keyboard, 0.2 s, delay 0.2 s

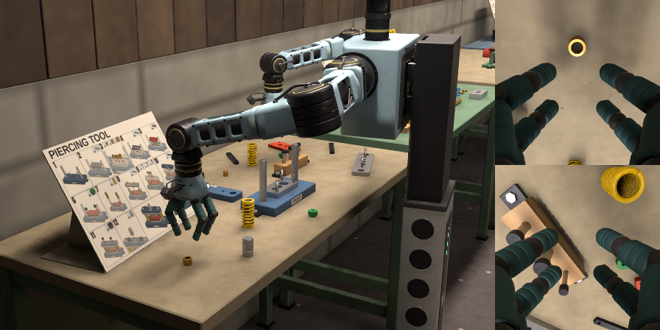R 78 544 2082, 0 100 0, -44 0 90, 30, tips 19 -23 131, 19 23 131, -19 23 131, -19 -23 131. L -131 588 1386, 2 100 1, -85 1 53, 34, tips 19 26 131, 19 -25 131, -19 -25 131, -19 26 131. Base. Camera 665, 0 30 95, 100 1 0

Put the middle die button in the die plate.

L> r1 x1
